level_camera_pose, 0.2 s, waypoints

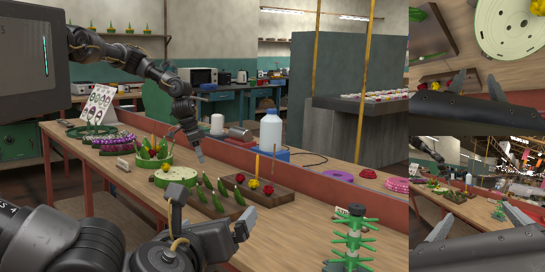R 23 274 564, 37 7 93, 88 -35 -33, 110. L -11 418 1414, 32 95 4, -13 0 99, 49. Camera 1397, 0 23 97, 100 -1 0
R506569391537507593588465467110 L497604603532595504487500599049

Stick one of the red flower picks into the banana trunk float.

L509605599532595500499500600049
